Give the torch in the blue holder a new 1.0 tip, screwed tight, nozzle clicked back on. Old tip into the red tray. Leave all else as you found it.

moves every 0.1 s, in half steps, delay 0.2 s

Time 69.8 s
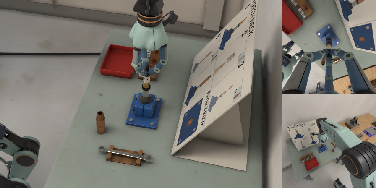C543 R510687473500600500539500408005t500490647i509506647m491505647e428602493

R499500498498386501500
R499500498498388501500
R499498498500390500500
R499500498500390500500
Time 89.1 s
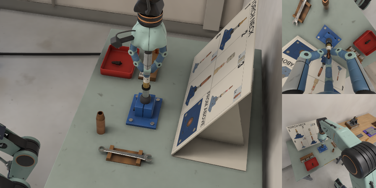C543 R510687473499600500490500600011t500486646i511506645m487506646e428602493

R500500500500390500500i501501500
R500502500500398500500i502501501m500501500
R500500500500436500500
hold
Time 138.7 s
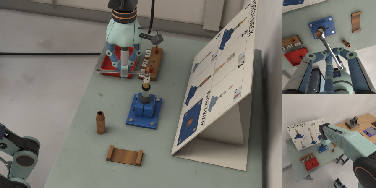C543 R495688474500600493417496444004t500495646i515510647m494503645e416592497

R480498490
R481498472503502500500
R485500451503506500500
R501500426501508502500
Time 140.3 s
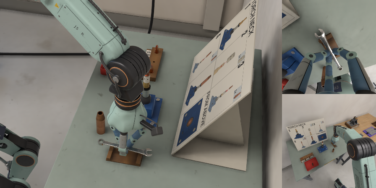C543 R498718434499600501406499465003t500495646i515510647m495503645e433613474

R500514500
hold
hold
hold
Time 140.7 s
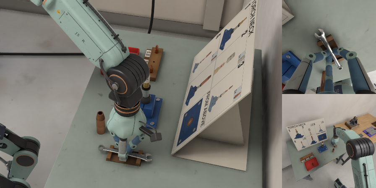C543 R498722434500600500406500465003t500495646i515510647m494503645e434615473

Rt500511494i483490491m514492491
Rt500501500i499500500m501500500
Rt500498500i502501500m498501500
Rt500496499i503502499m497502499
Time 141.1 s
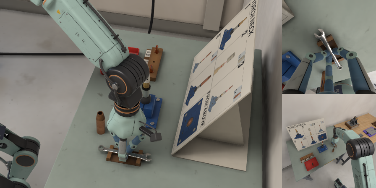C543 R498722434500600500406500465004t500494646i515510648m494503645e434615473

Rt500488500i508504499m491505500
Rt500487500i509504498m490506500
Ri506502499m491506501
Rt500495500i499498500
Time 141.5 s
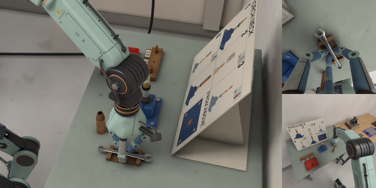C543 R498722434500600500406500465018t500486646i520513647m489506645e434615473

Ri495497500m497502501
Ri495497500
hold
Rt500499500
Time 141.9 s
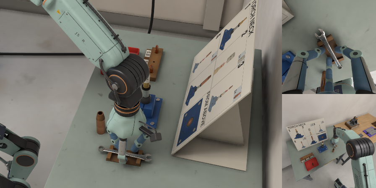C543 R498722434500600500406500465029t500479646i521512647m482511646e434615473

hold
hold
R500486500t500496500i503501500m497502500
R500472500500498500500t500497500
R500466500500488500500
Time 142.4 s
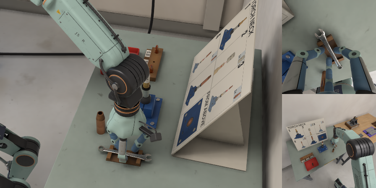C543 R498722434500600500406500465028t500478646i519511646m481511647e434615473

R500466503500478500500i501501500
R498468504500470500500
R496468505500464500500
R492470506500464500500
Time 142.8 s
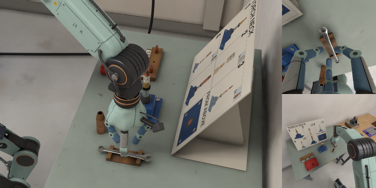C543 R498715435500600500411500454034t500475646i522512646m478513647e432612475

R490472510500464500500
R489474511500464500500
R488478514500464500500
R487480515500464500500
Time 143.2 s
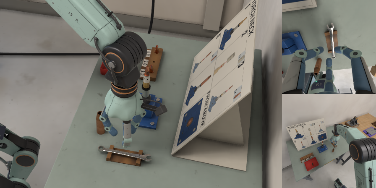C543 R496708436500600500427500432034t500475646i522513646m478513647e429608477

R483484518501464502500
R482486519501466502500
R482488519500466500500
R480490523500464500500
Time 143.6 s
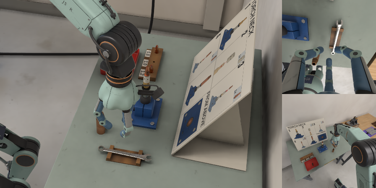C543 R493704440500600500448500415034t500475646i522513646m478513647e426604479

R478492524500464500500
R477496525500464500500
R475496527500464500500
R472498529501464502500
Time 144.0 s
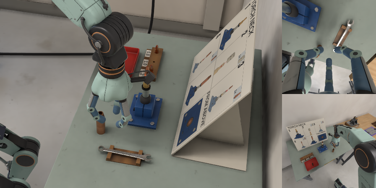C543 R488702445500600500472500404034t500475646i522513646m478513647e422599483

R474500528501466502500
R477502525500466500500
R481504522500470500500
R487504515500478500500
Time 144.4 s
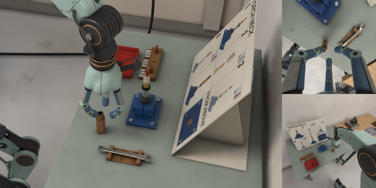C543 R483702451500600500499500400034t500475646i522513646m478513647e418595486

R492504509501486502500
hold
hold
hold
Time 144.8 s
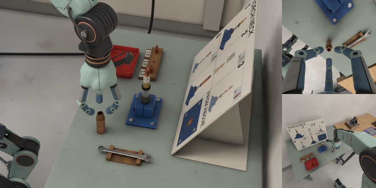C543 R480703454500600500514500401034t500475646i522513646m478513647e415593488

R500510500
R500522500
R500538500
R500548500
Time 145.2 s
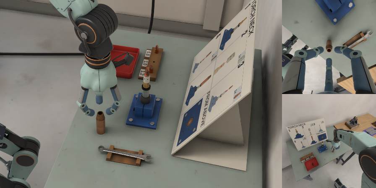C543 R480704454500600501514501401034t500475646i522513646m478513647e416594488

R500552500
R500550500
R500540500
R500526500
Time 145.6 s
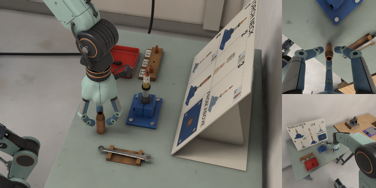C543 R480714454500600501514501401034t500475646i522513646m478513647e420597486

R500512500
hold
hold
R499500498
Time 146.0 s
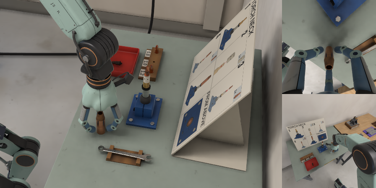C543 R480719454500600501514501401034t500475646i522513646m478513647e423599485

Rt500505500i495497500m505497500
R500500500t500511500i490494500m510494500
Rt500511500i490494500m510494500
Rt500503499i495497498m505497498
Rt500512493i483490489m516490489
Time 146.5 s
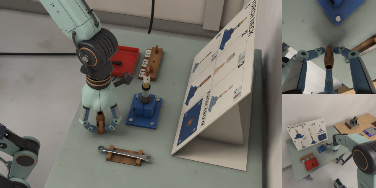C543 R480719454500600501514501401022t500481647i517510647m484510647e423599485

Rt500522486i472483478m528484478
R500498500t500527483i468481474m532482474
R500486500
R500470500m530483476
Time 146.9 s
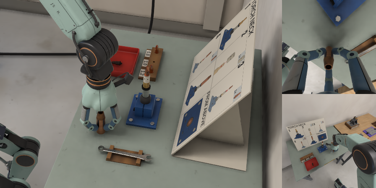C543 R480719454500600501514501401017t500482646i515509646m486508645e423599485

R500446500
R501422502i469480474
R506408505
R512402509
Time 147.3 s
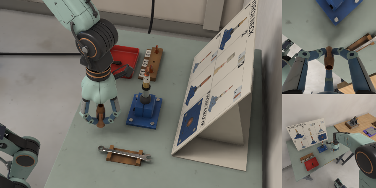C543 R480711454500600501514501401017t500483645i514509646m486508645e420597486

R519402515
R527404519
R541414527
R552426535
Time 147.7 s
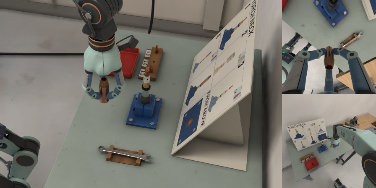C543 R483690456500600500514500401017t500483645i515509646m486508645e413591490

R565446541
R573466549500500500500
R575484551
R568498546
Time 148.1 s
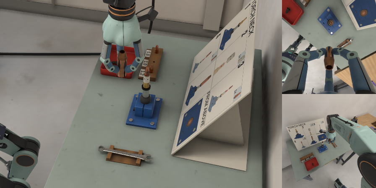C543 R496675464500600500514500401017t500483645i515509646m486508645e415592493

R550504532
R530506520i470479474
R513504507
hold
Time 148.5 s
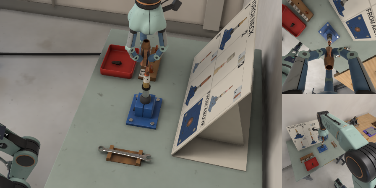C543 R509675472499600500514500401017t500483645i515509646m486508645e425599494

hold
R500498500
R500500500
R500508500
R501518502
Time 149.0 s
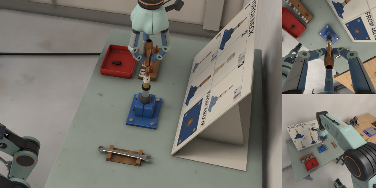C543 R510675473500600500514500401017t500483645i515509646m487508645e426600494

R501530502
R500540500
R500542500499500498500m529483477
R500542500
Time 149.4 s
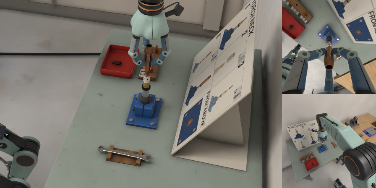C543 R510680473500600500514500401017t500483645i515509646m487508645e427601494

R500542500
R500540500
R500532500
R500524500
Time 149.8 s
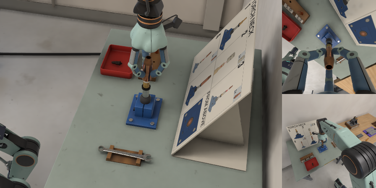C543 R510689473500600500514500401017t500483645i515509646m487508645e428602494

R500522500
R503524500
R503522500
R500526500
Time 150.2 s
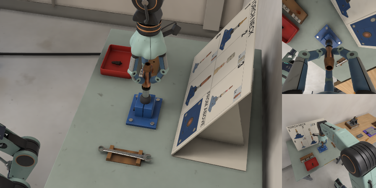C543 R510694473501600500514500401017t500483645i515509645m486508645e429603493

hold
Ri470478474m529483478
R503510500i469482475m531482475
R503504500
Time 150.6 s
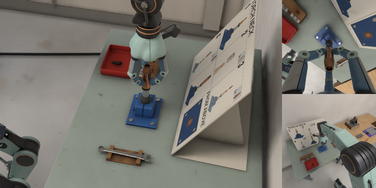C543 R509695473501600500514500401017t500483645i515509645m486508645e430603493

R503498500
R503494500
hold
hold
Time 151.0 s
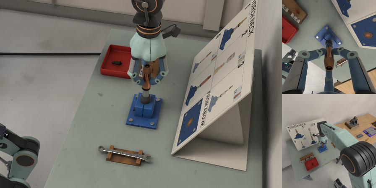C543 R510695473500600500514500401017t500483645i514509645m486508645e430603493

R500500500
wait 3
R501498502t500522488i473483480m527484480
R503496500t500510495i488492493m513493493
R503496500500502500500t500499500i501500500m499500500
R501498502t500497500i502501500m498501500
Rt500496500i504502500m497502500
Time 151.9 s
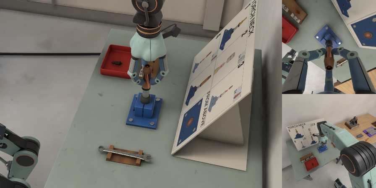C543 R510695473500600500514500401018t500483645i514509645m486508645e430603493

R500496500t500485500i513507500m487508500
R500484500t500473501i524513501m473516500
R500470500t500471501i527515501m471517500
R500444500500498500500i519511500m480511500
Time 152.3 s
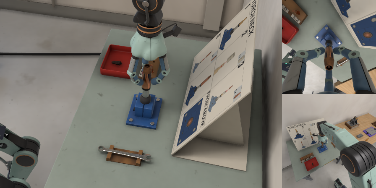C543 R510694473500600500513500401029t500476646i519512646m481511646e430603493

R497422500499498498500i510506500m491505500
R485414504495500486500t500497500m498501500
R470420508492500473500
R449428512490500467500
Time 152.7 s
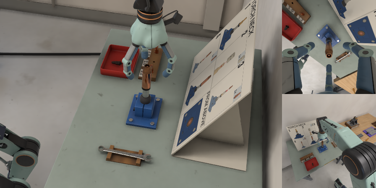C543 R510683473501600499514499401087t500448647i544526647m454526646e427601494

R429444516490500467500
R415458520490500467500
R403470522490500467500
R403480522491500469500
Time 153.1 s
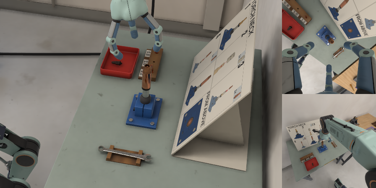C543 R500668475523597493512489401089t500448647i545526647m454526646e404586500

R412488520493500475500
R437494513495500484500
R462496506497500490500
R482498503
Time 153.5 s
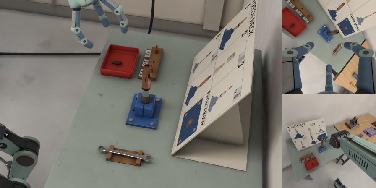C543 R481662480545588486509480402089t500448647i545526647m454526646e373578508

hold
hold
hold
hold
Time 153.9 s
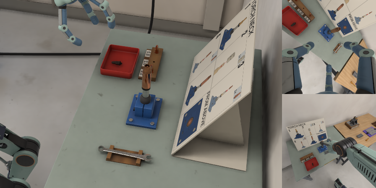C543 R476662481550586485508478403089t500448647i545526647m454526646e365578509

hold
hold
hold
hold
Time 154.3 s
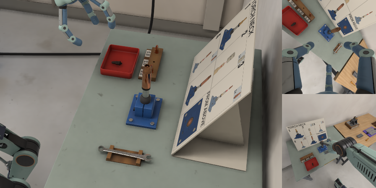C543 R476662481549586485508479403089t500448647i545526647m454526646e365578509

hold
hold
hold
hold
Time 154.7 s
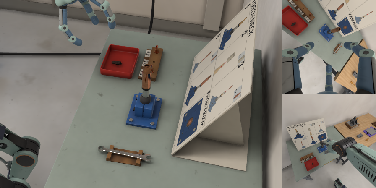C543 R476662481549586485508479403089t500448647i545526647m454526646e365578509

done
